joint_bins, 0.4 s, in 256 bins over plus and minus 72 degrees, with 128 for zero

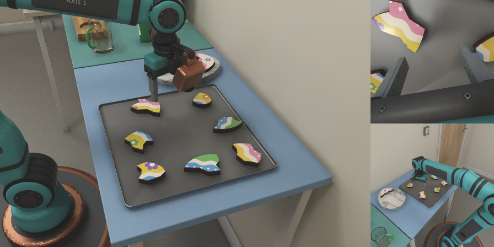R joints 15 -17 119 0 77 61, 468 -108 74, 1 1 -100, 97 24 1, 75. Camera 158 -808 589, 36 68 -64, 89 -45 3

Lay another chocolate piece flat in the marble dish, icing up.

153 120 136 128 128 82 174
